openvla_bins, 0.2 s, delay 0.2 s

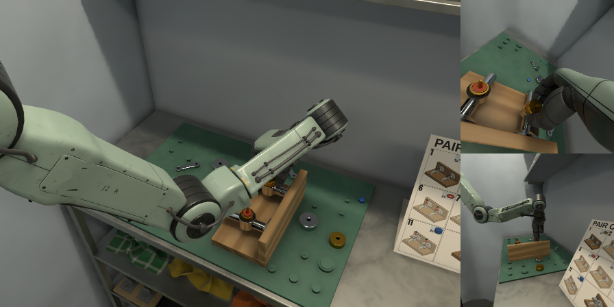R 104 58 1025, 3 74 67, -74 -43 51, 35, tips 20 28 149, 31 82 150, 8 82 150, -13 48 80. Base. Camera 841, -3 -75 -66

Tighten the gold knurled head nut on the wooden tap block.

128 128 128 129 152 149 37 129 142 124 127 121 127 128 121 126 128 128 125 128 128 128
